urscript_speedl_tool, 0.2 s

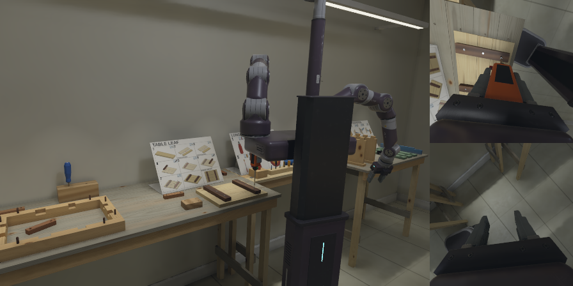R 921 518 1589, -4 88 47, 100 0 7, 55. L 225 390 1514, 1 100 1, 55 0 -83, 46. Base. Camera 1414, 0 20 98, 100 -2 0

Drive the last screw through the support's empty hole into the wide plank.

speedl(in_tool([0.000, 0.000, 0.000, 0.00, 0.00, 0.00]), a=5) # right
rq_move(105) # right
speedl(in_tool([0.001, -0.001, 0.016, 0.00, 0.00, 0.00]), a=5) # left
rq_move(156) # left
set_base([0.000, 0.000, 0.00])
